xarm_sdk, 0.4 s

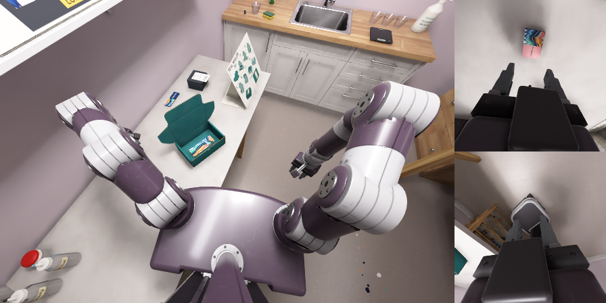R 312 -273 139, 0 0 -100, -54 -84 0, 40. L 343 563 99, 1 1 -100, 99 -15 1, 64. Base. Camera 5 10 846, 46 7 -88, 14 -99 0
right.set_servo_cartesian([311.8, -273.5, 138.6, -180.0, -0.3, -32.6])
right.set_gripper_position(363)
left.set_servo_cartesian([343.0, 563.3, 98.7, 179.5, -0.4, 81.1])
left.set_gripper_position(577)
base.move(0.0, 0.0, 0.0)

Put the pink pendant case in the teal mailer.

right.set_servo_cartesian([312.4, -273.2, 138.5, -179.9, -0.2, -32.6])
left.set_servo_cartesian([347.8, 589.7, 66.3, 179.5, -0.3, 81.1])
left.set_gripper_position(740)
base.move(-0.2, 0.0, 0.0)
